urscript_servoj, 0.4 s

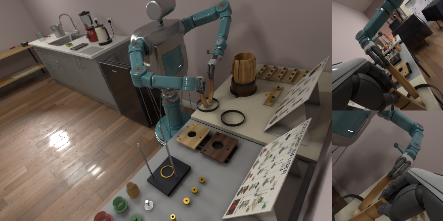R joints 90 42 -88 69 -38 77 92, 520 -168 936, -10 32 -94, -24 91 33, 2, tips 15 37 124, 24 54 125, 6 55 125. L joints 118 29 -129 108 -4 3 101, 480 -9 936, 8 -33 -94, -27 90 -34, 2, tips 16 -37 124, 24 -54 125, 6 -55 125. Torso joints 260. Base. Camera 1160 -919 1575, -65 47 -60, 69 69 -21
servoj([1.5713, 0.7331, -1.5355, 1.1989, -0.6609, 1.3447, 1.6046]) # right
rq_move(248) # right
set_thumb([0.015, 0.037, 0.124]) # right
set_index([0.024, 0.054, 0.125]) # right
set_middle([0.006, 0.055, 0.125]) # right
servoj([2.0656, 0.5089, -2.2502, 1.8827, -0.0660, 0.0572, 1.7639]) # left
rq_move(248) # left
set_thumb([0.016, -0.037, 0.124]) # left
set_index([0.024, -0.054, 0.125]) # left
set_middle([0.006, -0.055, 0.125]) # left
set_torso([0.260])
set_base([0.000, 0.000, 0.0000])

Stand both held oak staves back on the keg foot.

servoj([1.6509, 0.7568, -1.5450, 1.2831, -0.6989, 1.3371, 1.7046]) # right
rq_move(255) # right
set_thumb([0.024, 0.085, 0.091]) # right
set_index([0.015, 0.020, 0.102]) # right
set_middle([0.003, 0.030, 0.109]) # right
servoj([2.2299, 0.4352, -2.3251, 1.9009, 0.0035, 0.0896, 1.8393]) # left
rq_move(255) # left
set_thumb([0.023, -0.085, 0.092]) # left
set_index([0.016, -0.024, 0.105]) # left
set_middle([0.004, -0.027, 0.105]) # left
